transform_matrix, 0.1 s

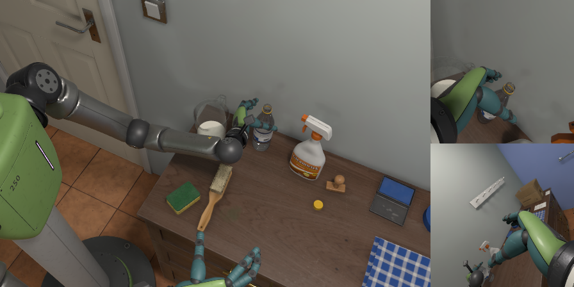R 586 -120 1249, 22 97 -14, 97 -20 12, 96, tips 15 -12 123, 21 106 124, 4 106 125, -13 107 122, -28 104 102. L 645 399 1011, 73 53 -43, 58 -81 -1, 96, tips 15 12 123, 21 -106 124, 4 -106 125, -13 -107 122, -28 -104 102. Camera 596 -401 2049, -7 54 -84, 99 14 1
right matrix: -0.088 0.972 0.219 0.586 0.159 -0.203 0.966 -0.120 0.983 0.119 -0.137 1.249; gripper: 0.096; thumb: 0.015 -0.012 0.123; index: 0.021 0.106 0.124; middle: 0.004 0.106 0.125; ring: -0.013 0.107 0.122; little: -0.028 0.104 0.102
left matrix: 0.352 0.581 0.734 0.645 0.245 -0.814 0.527 0.399 0.903 -0.006 -0.429 1.011; gripper: 0.096; thumb: 0.015 0.012 0.123; index: 0.021 -0.106 0.124; middle: 0.004 -0.106 0.125; ring: -0.013 -0.107 0.122; little: -0.028 -0.104 0.102

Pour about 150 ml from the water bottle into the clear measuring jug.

right matrix: -0.088 0.972 0.219 0.586 0.159 -0.203 0.966 -0.119 0.983 0.119 -0.137 1.249
left matrix: 0.351 0.581 0.734 0.649 0.245 -0.814 0.528 0.404 0.904 -0.006 -0.428 0.989
